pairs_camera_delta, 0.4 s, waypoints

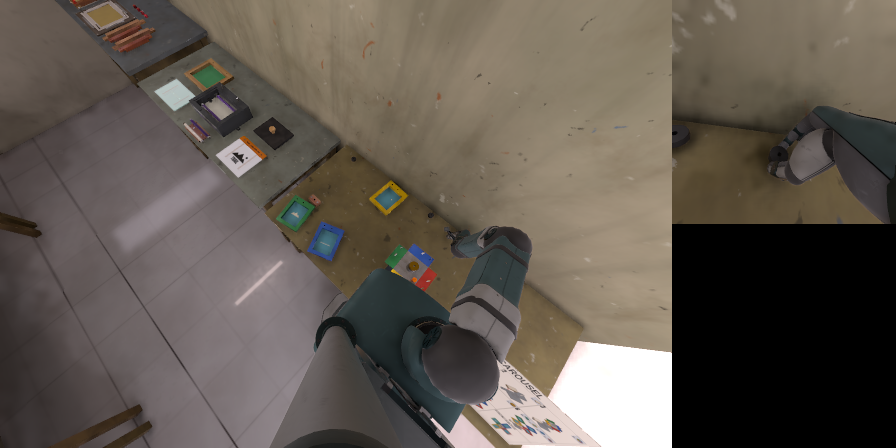R 584 55 1132, -13 2 99, 94 -33 13, 10, tips 15 29 124, 15 66 125, 7 43 69. Base. Camera 1892, 0 -36 -93

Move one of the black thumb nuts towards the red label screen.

position x=+0 y=-1 z=-13 grip=-10 thumb thumb_x=+1 thumb_y=+15 thumb_z=-4 index index_x=+2 index_y=-15 index_z=-4 middle middle_x=+0 middle_y=+0 middle_z=-4 | base forward=+0 left=+0 turn_left=+0.0
